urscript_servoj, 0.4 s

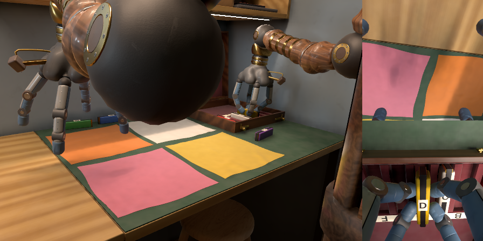R joints -20 10 32 93 0 -98 -67, 625 -287 52, 8 7 -99, 56 82 10, 28, tips 0 -24 177, 23 1 177, 1 24 177, -23 -1 177. L joints -46 -24 53 125 18 -102 -113, 438 386 128, 14 2 -99, 40 91 8, 195, tips 0 110 179, 110 0 179, 0 -110 179, -110 0 179. Torso joints 550. Base. Camera -223 471 324, 85 -46 -28, -47 -88 3
servoj([-0.3469, 0.1802, 0.5538, 1.6161, -0.0076, -1.7034, -1.1748]) # right
rq_move(219) # right
set_thumb([0.000, -0.024, 0.177]) # right
set_index([0.023, 0.001, 0.177]) # right
set_middle([0.001, 0.024, 0.177]) # right
set_ring([-0.023, -0.001, 0.177]) # right
servoj([-0.7956, -0.4122, 0.9309, 2.1879, 0.3213, -1.7737, -1.9691]) # left
rq_move(0) # left
set_thumb([0.000, 0.110, 0.179]) # left
set_index([0.110, 0.000, 0.179]) # left
set_middle([0.000, -0.110, 0.179]) # left
set_ring([-0.110, 0.000, 0.179]) # left
set_torso([0.550])
set_base([0.000, 0.000, 0.0000])

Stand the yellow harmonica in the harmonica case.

servoj([-0.3449, 0.1781, 0.5524, 1.5945, -0.0062, -1.6790, -1.1750]) # right
rq_move(239) # right
set_thumb([0.001, -0.015, 0.173]) # right
set_index([0.013, -0.008, 0.172]) # right
set_middle([-0.007, 0.015, 0.173]) # right
set_ring([-0.013, 0.007, 0.172]) # right
set_base([0.000, 0.000, -0.0001])
